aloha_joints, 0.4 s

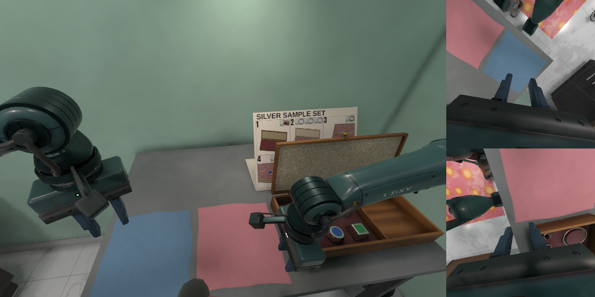R joints 100 52 -121 139 -104 70 -1, 280 -183 112, 0 0 -100, 100 -2 0, 35. L joints 101 51 -87 131 -77 95 104, 324 169 260, -1 0 -100, -41 91 1, 35. Torso joints 427. Base. Head -8 37. Camera 115 -11 568, 79 -11 -60, -13 -99 0
[1.756, 0.896, -1.517, 2.279, -1.341, 1.652, 1.818, 0.32, 1.738, 0.913, -2.112, 2.433, -1.817, 1.226, -0.014, 0.32, 0.427, 0.000, 0.000, 0.000, -0.133, 0.650]

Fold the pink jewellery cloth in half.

[1.685, 0.811, -1.536, 2.311, -1.427, 1.606, 1.622, 0.32, 1.719, 0.924, -2.129, 2.439, -1.852, 1.218, -0.009, 0.32, 0.427, 0.000, 0.000, 0.000, -0.133, 0.650]
